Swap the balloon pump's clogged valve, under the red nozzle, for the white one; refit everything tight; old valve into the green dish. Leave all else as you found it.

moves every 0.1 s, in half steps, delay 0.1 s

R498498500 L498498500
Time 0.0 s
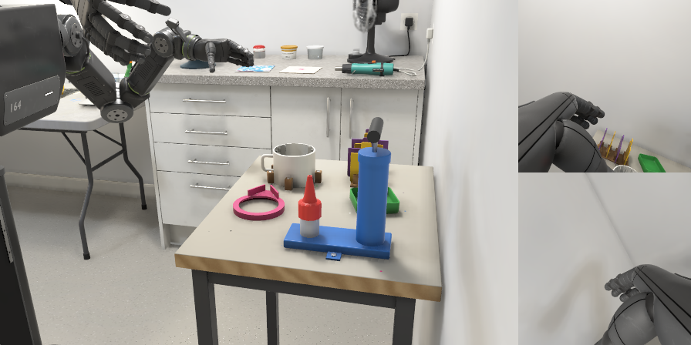C521 R468511409591542505491529405081t513490603i518589604m503590605r489590602l476588586e367477392 L481545551543543421410522463081t513510603i518411604m503411605r489410602l476412586e392580609

B504498499
B513492497
B525484495
B536477493
B545472491
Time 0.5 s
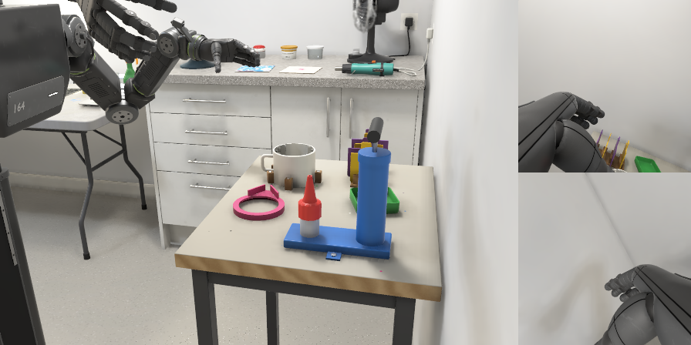C521 R474510401591542503490529405081t513490603i518589604m503590605r489590602l476588586e374477385 L489544543542543420409523464081t513510603i518411604m503411605r489410602l476412586e402580600

B550469490
B551469490
B547470490
R492496504 B540474491
B531481494
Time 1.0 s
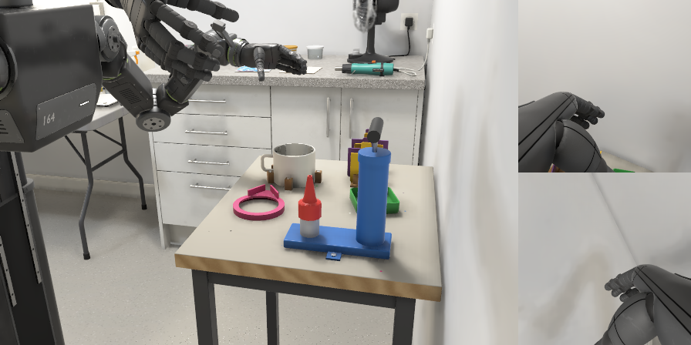C521 R494511375591542500487529405081t513490603i518589604m503590605r489590602l476588586e392477364 L514545517539543419408522468081t513510603i518411604m503411605r489410602l476412586e427580579

B520488496
hold
hold
hold
L498500502
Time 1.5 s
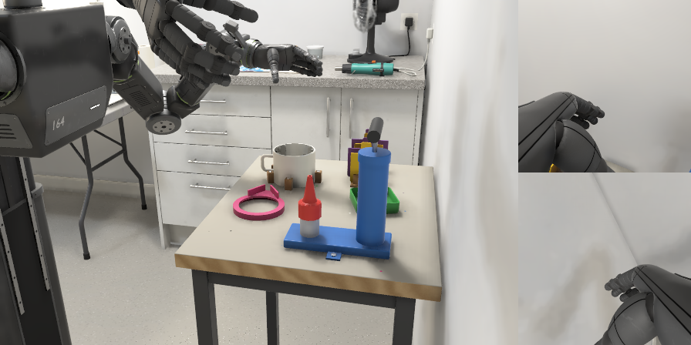C521 R496510372591542499486529405081t513490603i518589604m503590605r489590602l476588586e395477360 L517544513539543418408523468081t513510603i518411604m503411605r489410602l476412586e432580575

hold
hold
hold
hold
hold
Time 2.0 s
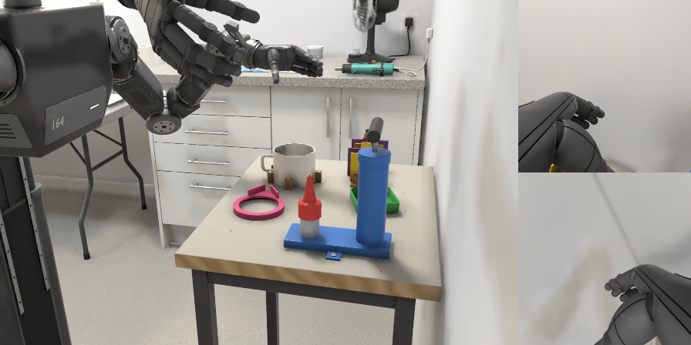C521 R497511371591542499486529405081t513490603i518589604m503590605r489590602l476588586e395477360 L518545512539543418408522468081t513510603i518411604m503411605r489410602l476412586e432580574

hold
hold
hold
hold
hold
Ri501500500r500489501l500497502
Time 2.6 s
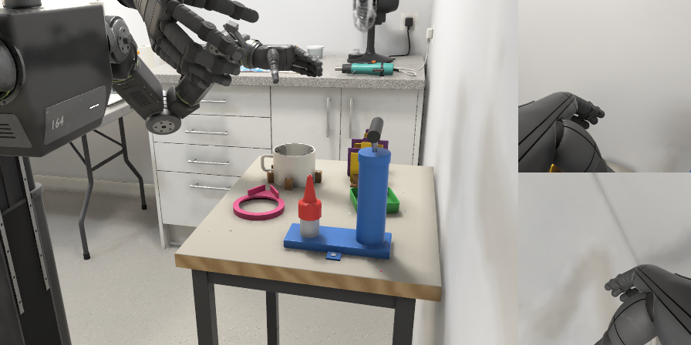C521 R497511371591542499486529405081t513490603i518589604m503590605r489590602l476588586e395477360 L518545512539543418408522468081t513510603i518411604m503411605r489410602l476412586e432580574

Rm501500500r500467495l501480506
Ri502500500m502500500r501449473l505453495
Rr502457459l506449471
Rr502479460l504468461
Rr501495481l501491472
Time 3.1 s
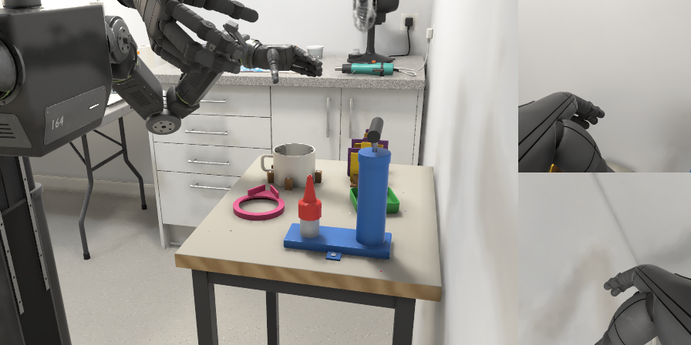C521 R497511371591542499486529405081t513490603i520589604m505590605r491535570l482535572e395477360 L518545512539543418408522468081t513510603i518411604m503411605r489410602l476412586e432580574

hold
Rr500500498
Rr500500497l500500496 Lm500502500
Rl500501497 Li498500500m500517498r500511501l500503502
Li496500500m500540486r500539494l501520506
Rr500500499 Li496500500m501547466r501552474l505547495
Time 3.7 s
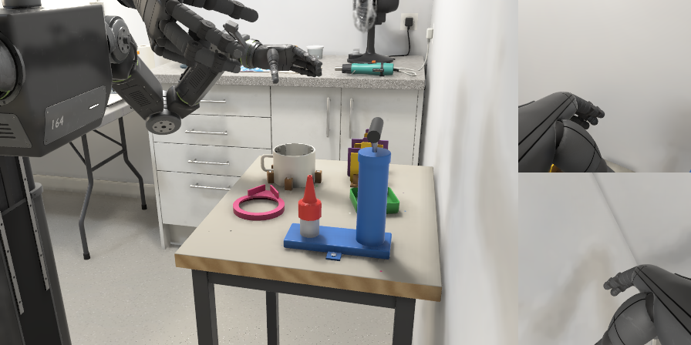C521 R497510371591542499486529405081t513489603i520589604m505590605r492534556l482533551e395477360 L518545512539543418408522468081t513510603i517411604m503415605r489412602l476413586e432580574

Li497500500m502534461r502541458l506551471
Lm502514472r502519461l504532461
Lm501503488r500504478l501509471
Lr501500493l500500487
Lr500500498
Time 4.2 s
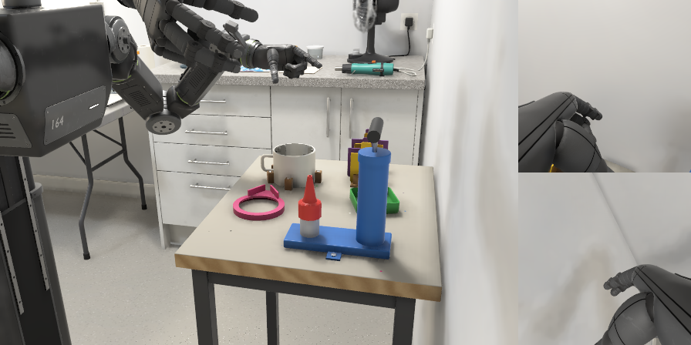C521 R497510371591542499486529405081t513489603i520589604m505590605r492534555l482533550e395477360 L518545512539543418408522468060t513511603i513411604m505464563r491467557l482468554e432580574

R496498498 Lr500500499l500499498
R494496492506502498500 Lr500500499
R490494484514506494500
R484494472526512488500
R477494460538516483500e466536475
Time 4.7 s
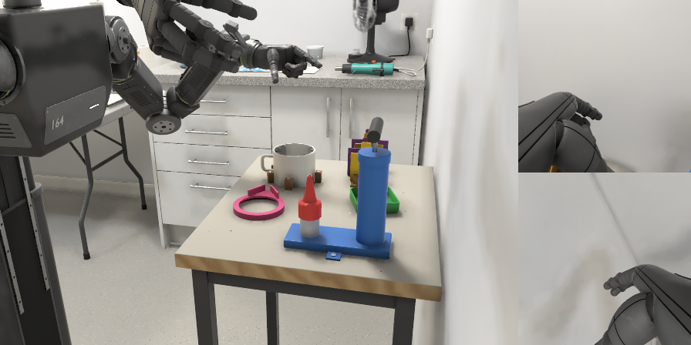C521 R496510369592540500485534407081t513489603i520589604m505590605r492534555l482533550e393479358 L518545512539543418408522468061t513511603i513411604m505464563r492466556l482467551e432580575

R473492450550520477500e458550469
R471494446560520473500e453564463
R469500444572522471500e451582457
R471506444582522469500e455598457
R475516448589520467500e463618459
